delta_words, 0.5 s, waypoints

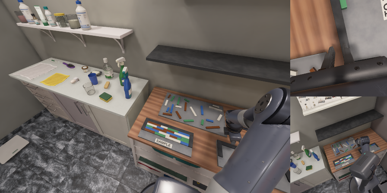R 540 657 301, 37 92 -13, -34 0 -94, 22. Base. Camera 1535, 0 68 73, 100 0 0

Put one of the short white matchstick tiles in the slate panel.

R left 118 up 2 away 146 tipaway 3 ccw 3 tipleft 10 B500500500
